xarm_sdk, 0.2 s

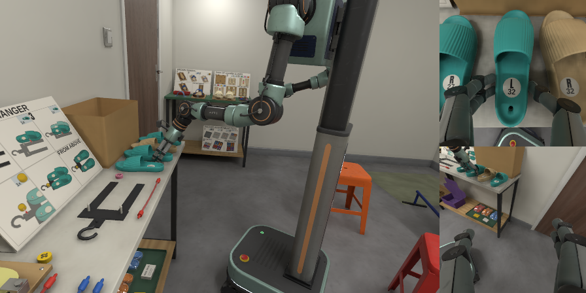R 397 -277 144, 57 66 -49, 81 -56 20, 126, tips 0 -75 146, 12 74 147, -12 74 147. L 503 334 22, 46 24 -86, 46 -89 -1, 50, tips 0 33 145, 12 -35 146, -12 -34 146. Base. Camera -195 1057 430, 46 -82 -34, -86 -51 7
right.set_servo_cartesian([396.9, -276.6, 143.6, 157.7, -58.2, 74.6])
right.set_gripper_position(850)
right.move_thumb(0.0, -74.9, 145.6)
right.move_index(11.5, 73.6, 146.7)
right.move_middle(-11.5, 73.6, 146.7)
left.set_servo_cartesian([502.7, 334.2, 21.9, -179.4, -31.2, 26.9])
left.set_gripper_position(339)
left.move_thumb(0.0, 32.8, 144.8)
left.move_index(11.5, -35.1, 146.4)
left.move_middle(-11.5, -34.1, 145.9)
base.move(0.0, 0.0, 0.0)

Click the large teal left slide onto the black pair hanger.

right.set_servo_cartesian([397.1, -276.5, 143.6, 157.6, -58.2, 74.7])
left.set_servo_cartesian([500.7, 333.1, 36.2, -179.7, -31.2, 27.1])
left.set_gripper_position(212)
left.move_thumb(0.0, 10.4, 138.9)
left.move_index(11.5, -9.5, 140.5)
left.move_middle(-11.5, -20.1, 143.9)
base.move(-0.1, 0.1, 0.0)
